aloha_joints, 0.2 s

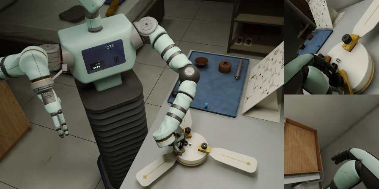R joints 99 79 -64 109 118 -101 85, 472 -241 1336, 0 0 -100, 100 0 0, 81, tips 13 -10 103, 18 89 104, 3 90 105. L joints 68 29 -87 71 124 -129 -134, 437 184 902, 0 0 -100, 53 -85 0, 35, tips 13 -15 104, 18 -64 106, 3 -62 105. Torso joints 372. Base. Camera 1104 -167 1938, -71 22 -67, 38 92 -10
[1.189, 0.504, -1.524, 1.235, 2.172, -2.248, -2.338, 0.44, 0.013, -0.015, 0.104, 0.018, -0.064, 0.106, 0.003, -0.062, 0.105, 1.734, 1.382, -1.115, 1.897, 2.053, -1.767, 1.486, 1.00, 0.013, -0.010, 0.103, 0.018, 0.089, 0.104, 0.003, 0.090, 0.105, 0.372, 0.000, 0.000, 0.000]

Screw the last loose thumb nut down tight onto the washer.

[1.206, 0.489, -1.525, 1.071, 2.376, -2.196, -2.135, 0.44, 0.013, -0.015, 0.104, 0.018, -0.064, 0.106, 0.003, -0.063, 0.105, 1.735, 1.383, -1.115, 1.900, 2.055, -1.768, 1.488, 1.00, 0.013, -0.010, 0.103, 0.018, 0.089, 0.104, 0.003, 0.090, 0.105, 0.372, 0.000, 0.000, 0.000]
